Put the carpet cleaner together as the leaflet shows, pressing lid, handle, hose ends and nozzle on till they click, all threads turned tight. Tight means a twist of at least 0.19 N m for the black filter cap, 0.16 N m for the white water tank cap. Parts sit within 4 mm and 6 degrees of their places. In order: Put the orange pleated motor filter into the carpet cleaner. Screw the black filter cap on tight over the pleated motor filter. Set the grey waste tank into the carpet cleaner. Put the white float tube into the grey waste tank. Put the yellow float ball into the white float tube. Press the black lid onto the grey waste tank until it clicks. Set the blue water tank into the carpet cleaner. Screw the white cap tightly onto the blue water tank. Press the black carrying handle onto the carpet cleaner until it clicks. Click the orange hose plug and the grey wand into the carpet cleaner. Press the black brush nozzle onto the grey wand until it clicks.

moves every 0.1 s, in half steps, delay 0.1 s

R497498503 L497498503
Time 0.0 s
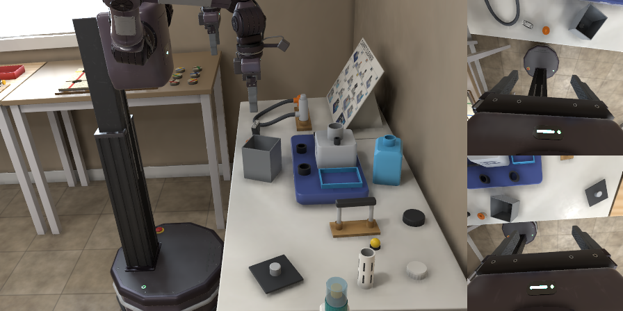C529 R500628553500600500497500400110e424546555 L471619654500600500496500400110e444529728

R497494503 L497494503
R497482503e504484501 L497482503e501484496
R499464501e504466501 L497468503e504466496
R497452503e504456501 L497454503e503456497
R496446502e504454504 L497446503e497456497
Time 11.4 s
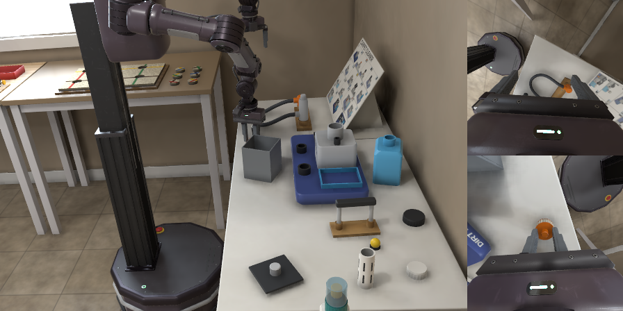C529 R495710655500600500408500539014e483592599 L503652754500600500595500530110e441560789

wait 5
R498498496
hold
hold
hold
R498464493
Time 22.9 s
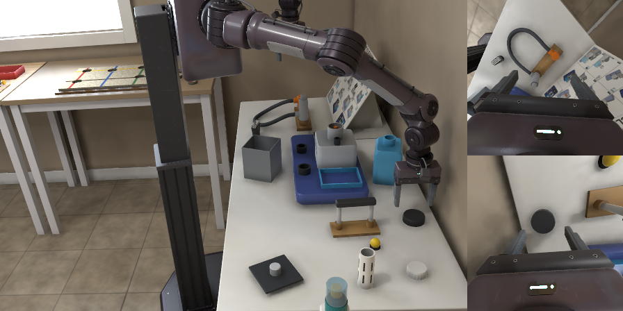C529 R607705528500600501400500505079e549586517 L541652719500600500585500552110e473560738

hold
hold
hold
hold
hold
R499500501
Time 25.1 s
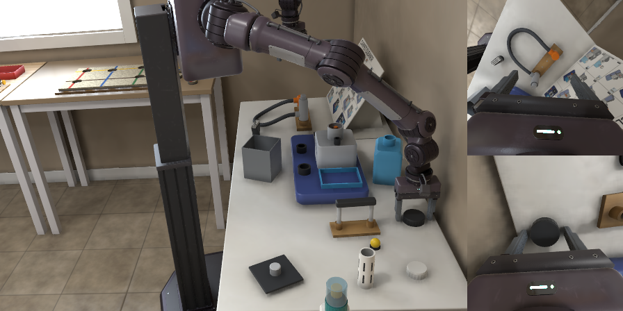C529 R607715528500600500400500505061e550594523 L541652719500600500585500552110e473560738

hold
hold
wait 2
R493466507500498500500
R486436517500492500500
R474428539500480500500
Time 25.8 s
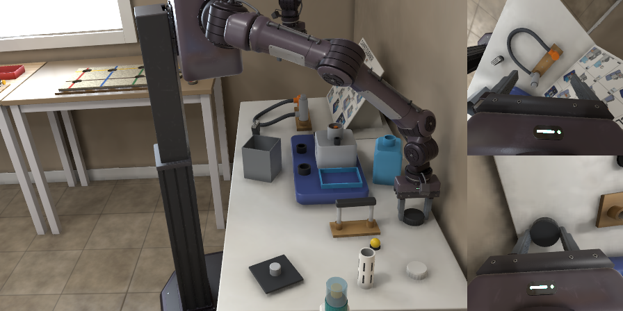C529 R606711529501600500400501504057e550588519 L541652719500600500585500552110e473560738

R460436561500470500500
R454442572500466500500
R453448577501464501500
R453450577501462501500
R453450577500464500500
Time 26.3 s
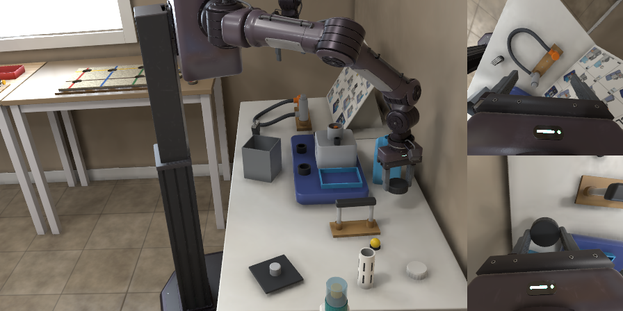C529 R595695547501600500403501474057e548576513 L541652719500600500585500552110e473560738

R453450577500464500500e511466518 Le507496498
R453450577500462503500
R452450575499462501500
R452450578500464500500
R453448577501464501500 L499498499
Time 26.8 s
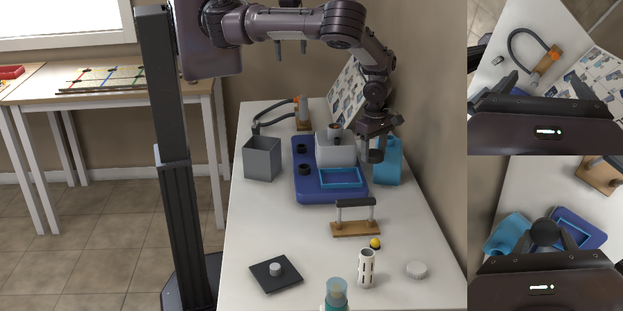C529 R583681568500600500419500442057e550567518 L541652719500600500585500552110e473560738

R454448575501464501500
R453450577500464500500
R453452577500462500500
R452452575500462500500
R454458575501464501500
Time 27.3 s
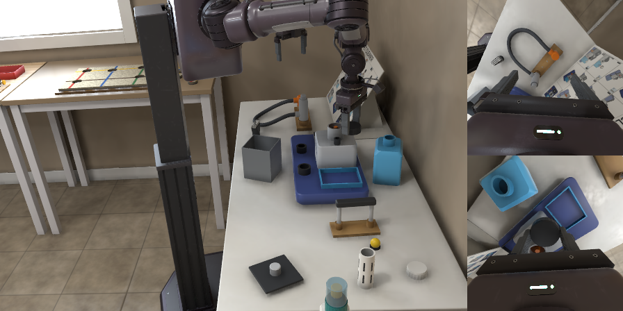C529 R570667590500600500444500417057e554560529 L541652719500600500585500552110e473560738

R462484558501472501500
R474512536500482500500
R488522516500490500500
R496522502
R500520497
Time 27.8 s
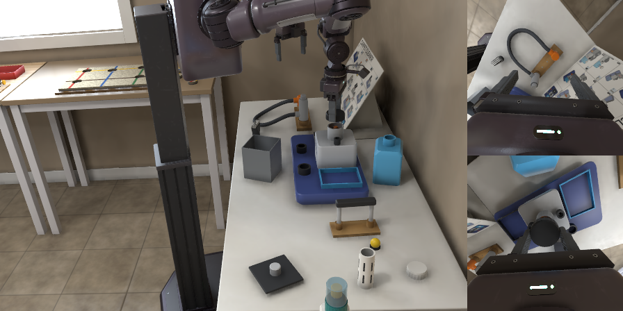C529 R563667602500600500461500408057e557561538 L541652719500600500585500552110e473560738

R500518497
R497510497
hold
hold
hold
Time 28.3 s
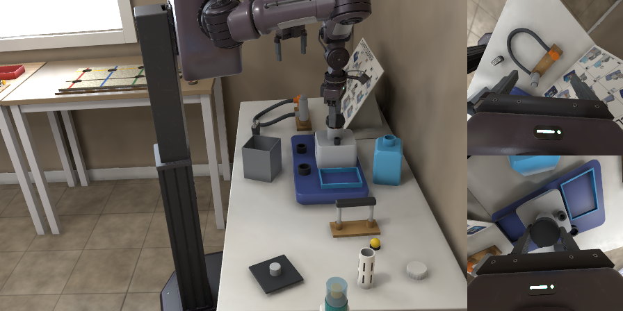C529 R563670602500600500461500408057e557562538 L541652719500600500585500552110e473560738

R500500497
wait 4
R497498497
hold
R498498496
hold
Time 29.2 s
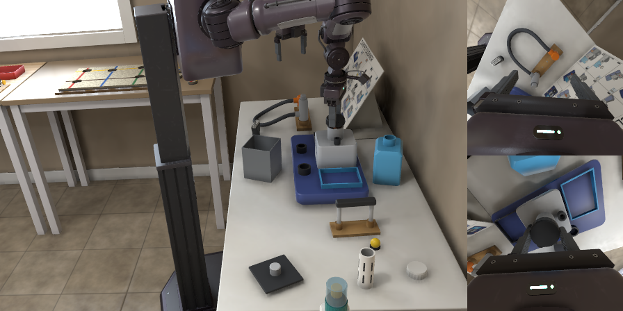C529 R563670601500600500461500408057e557562538 L541652719500600500585500552110e473560738

hold
hold
R498506496
R498512496e502500507
R500514497
R500512497
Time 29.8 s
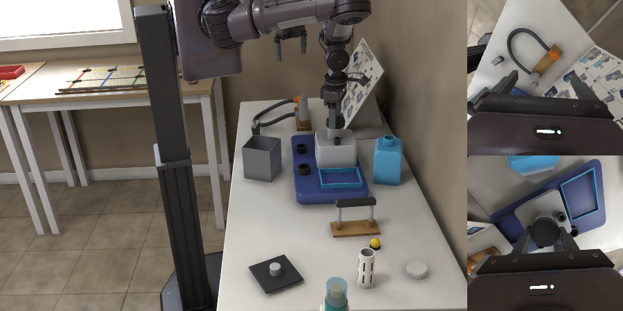C529 R564672601500600500461500408057e558562539 L541652719500600500585500552110e473560738

R499516499
R497518497
R498512496
hold
hold
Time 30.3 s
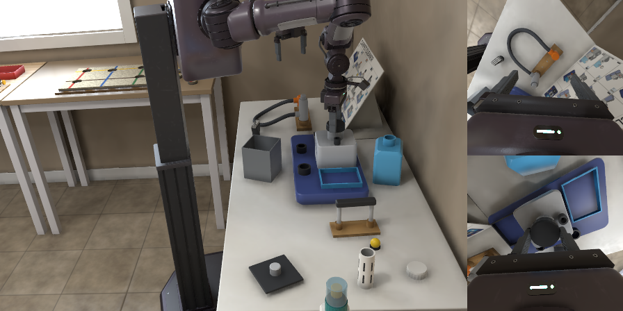C529 R564675601500600500461500408057e558564539 L541652719500600500585500552110e473560738

hold
hold
R500506494500508500500
R500506494500546500500
R500506494500586500500
R500506494500602500500
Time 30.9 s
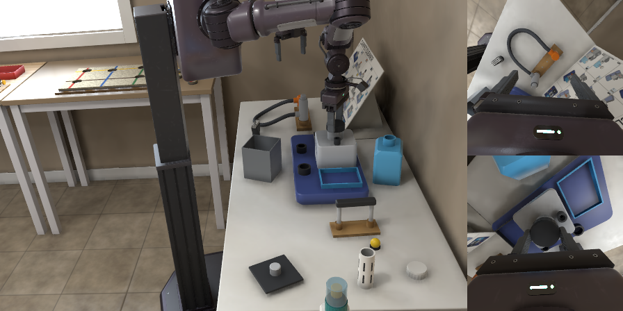C529 R564675601500600500433500426057e558567538 L541652719500600500585500552110e473560738

R500506494500606500500
R500506494500608500500
R498506493499610499500
R498506493499608499500
R497506494500608500500e498522493
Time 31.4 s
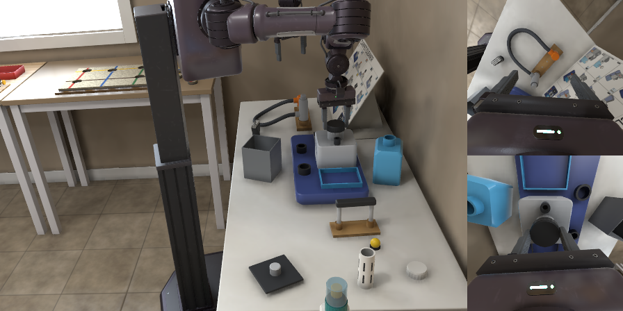C529 R564675601500600500401500516057e558574535 L541652719500600500585500552110e473560738

R497506494500608500500
R496506493499608499500
R496506493500608500500
R496506493500608500500
R494506495500606500500e500514506
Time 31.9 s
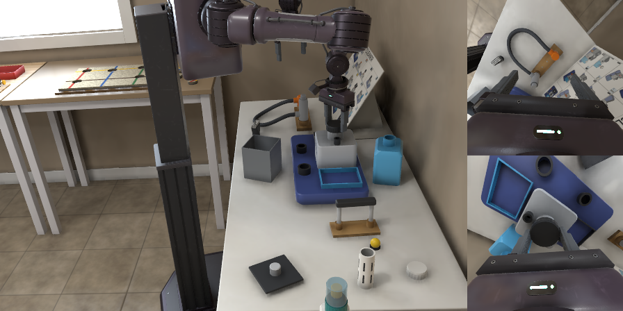C529 R564675601501600500461500592057e557580533 L541652719500600500585500552110e473559738

R494506495499608501500e503498508
R494506495499608501500e502504507
R496506496500608500500e502502504
R494506497500606500500e502502504
R494506497499606501500
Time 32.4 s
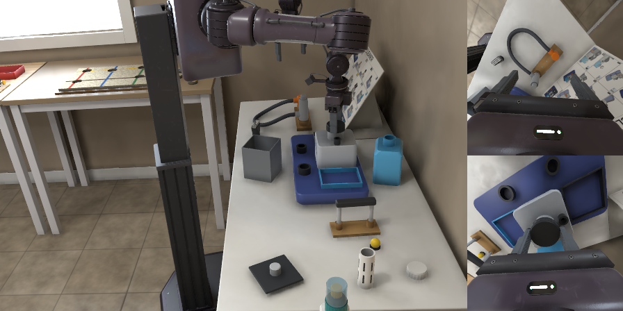C529 R564675601500600500557500582057e557579533 L541652719500600500585500552110e473560738

R494506497501608501500e500508506
R494506497500608500500e502498504
R496506499500608500500
R496506499501608501500e500504503
R496506499501606501500
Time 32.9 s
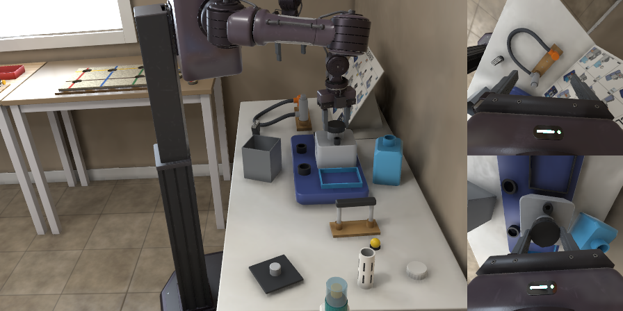C529 R564676601500600500600500496057e557580533 L541652719500600500585500552110e473560738

R496506499500606500500e499512499
R499506499500608500500e502500504
R499506499500608500500e502500504
R499506499500608500500
R499506499500600500510
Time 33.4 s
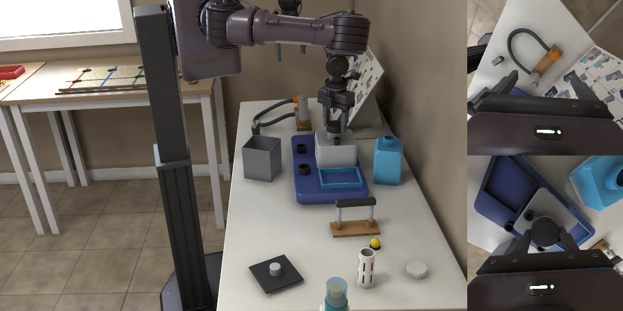C529 R564676601500600500550500414057e556582532 L541652719500600500585500552110e473560738

R500506497500564500500e499512499
R500506497
hold
R496500499501492499500
R496498499501456499500
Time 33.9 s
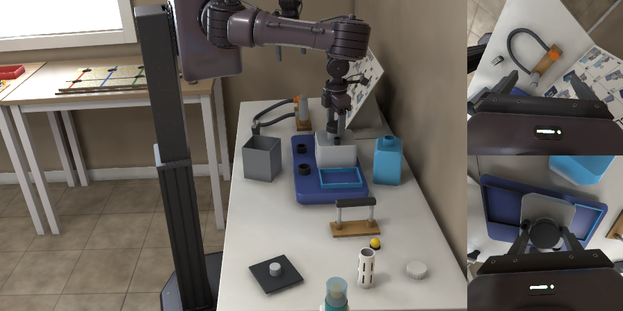C529 R564677601500600500527500404067e556583532 L541652719500600500585500552110e473560738

R497498497500416500500
R498498496500396500500e505480510
R500498497500392500500
R499500499500392500500e506474514
R499500499500392500500
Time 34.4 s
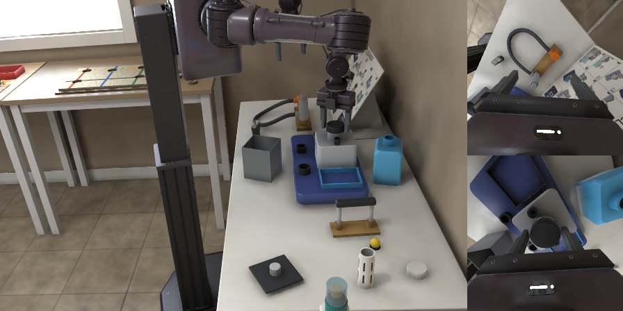C529 R564677601500600500593500463067e557578534 L541652719500600500585500552110e473560738

R497498497500392500500
R498498496500392500500
R498498496500392500500e503478514
R500498497500392500500
R499500499500394500500e503474517
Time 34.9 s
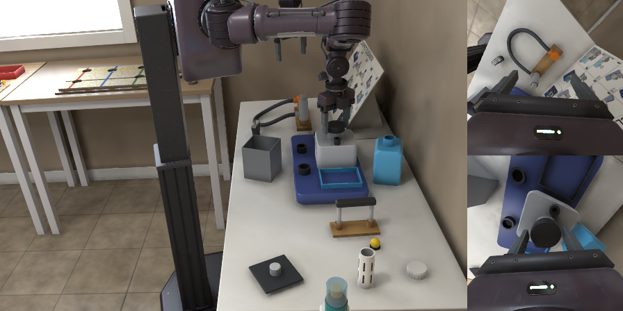C529 R564677601500600499580500560067e558572536 L541652719500600500585500552110e473560738

R497500497500392500500
R499498499500392500500
R499498499500392500500e502474518
R497498497501392501500
R498500496500394500500
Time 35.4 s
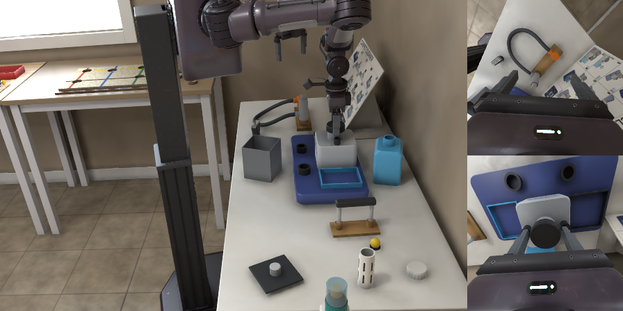C529 R564677601500600500490500600067e558564540 L541652719500600500585500552110e473559738

R498500496500394500500
R499498499500392500500e500490508
R499498499500392500500
R499500499500392500500e500498503
R499498499501392501500e500508494
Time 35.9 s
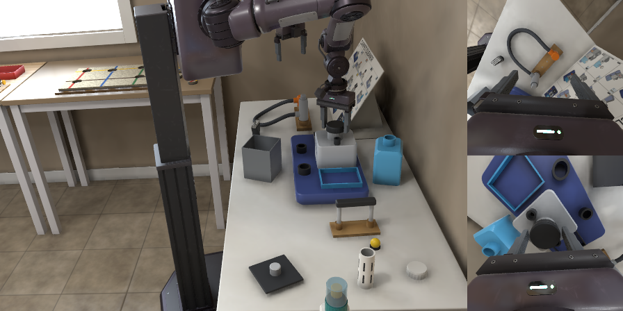C529 R564677601501600499410501544067e558561543 L541652719500600500585500552110e473560738

R497500497501400501500e500506494
R498500496500438500500
hold
R499498499
R499498499500500500487
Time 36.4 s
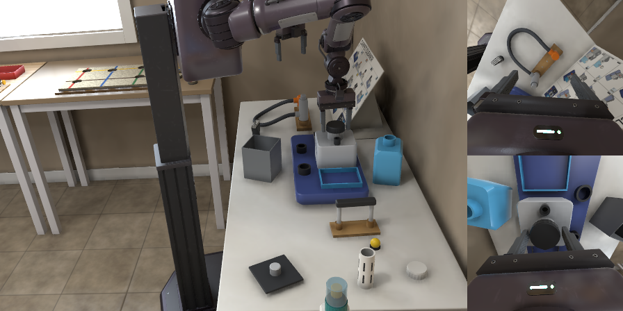C529 R564677601500600500400500497067e558561542 L541652719500600500585500552110e473560738

hold
hold
hold
hold
hold
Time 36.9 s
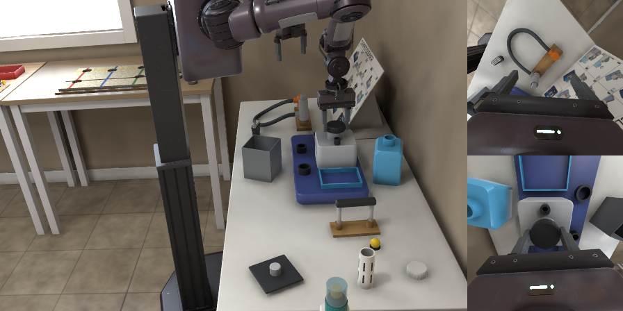C529 R564677601500600500400500497058e558561542 L541652719500600500585500552110e473560738

R497500497501508499500
R497500497501542499500
R497500497500580500500
R497500497500598500500
R497500497500600500500
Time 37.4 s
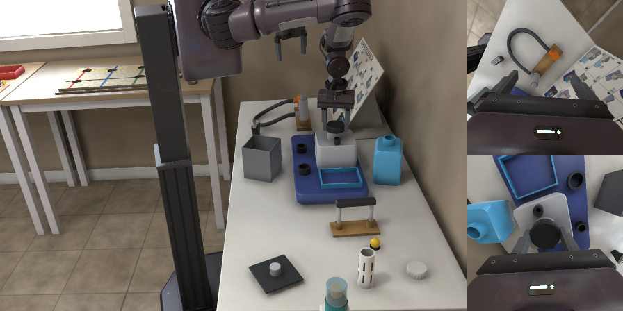C529 R564677601500600500411500546057e558566539 L541652719500600500585500552110e473560738

R497500497500600500500
R497500497500600500500
R498500496500600500500e500520494
R498500496499600499500 Le510498498
R498500496499602499500
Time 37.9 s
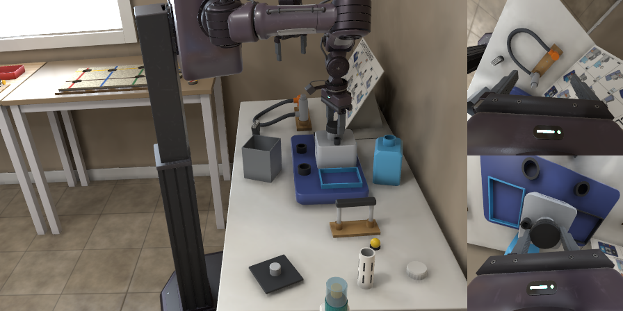C529 R564677601500600500485500599057e558572536 L541652719500600500585500552110e473559738

R498500496500602500500
R498500496500600500500
R498500496499600499500e500516503
R498500496500600500500
R498500496500600500500
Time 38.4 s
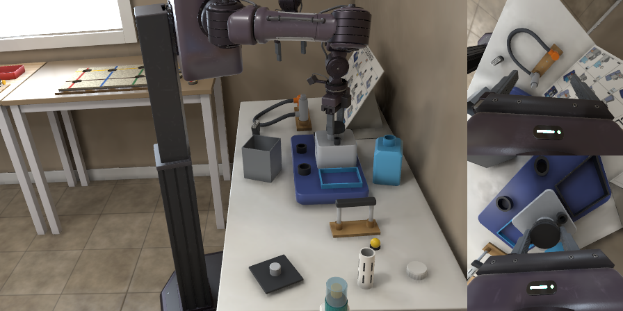C529 R564677601500600500572500569057e557578534 L541652719500600500585500552110e473560738

R498498496500602500500
R497498494500602500500e497518497
R497498494500600500500e502498507
R497498494500600500500e502496504
R497498494500600500500
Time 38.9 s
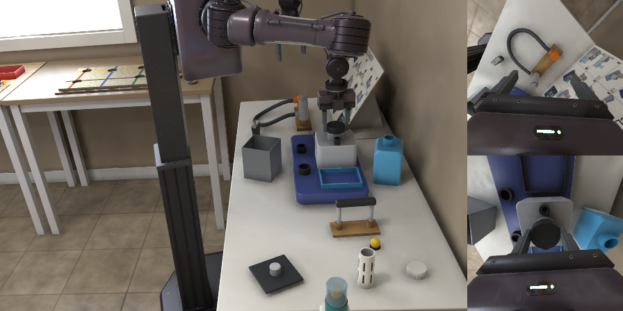C529 R564677601500600500598500481057e557581532 L541653719500600500585500552110e473560738

R497498494500600500500e500504503
R496498496500600500500e503492508
R496498496500594500500
R499498499500562500500
hold
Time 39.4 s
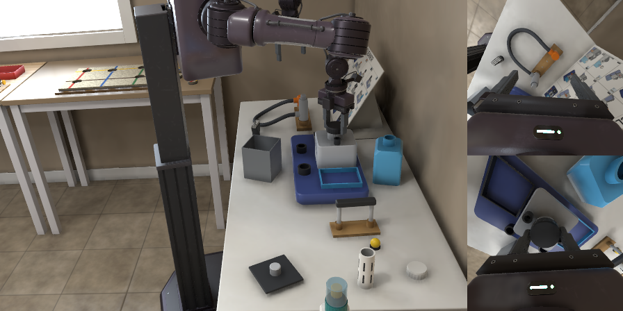C529 R564677601500600500555500416058e556583532 L541652719500600500585500552110e473560738

hold
R500500497500504500500
hold
R500500497500502500512
hold
hold
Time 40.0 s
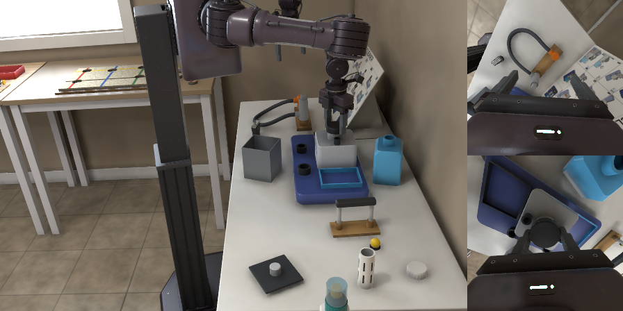C529 R564677601499600500553500415058e556583532 L541652719500600500585500552110e473560738

hold
hold
R496498499
R496492499
R493462499501498499500e503470500
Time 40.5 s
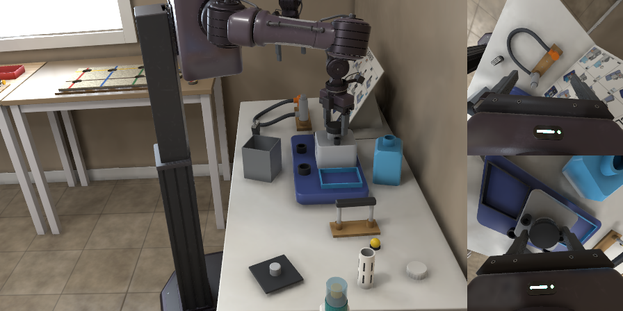C529 R564677601499600500552500415070e556582532 L541652719500600500585500552110e473560738

R484432499501492499500e506430500
R449440502500472500500e504430504
R412468506499452501500e505462515
R394500505499444501500e507494525
R397520505500444500540e508514532
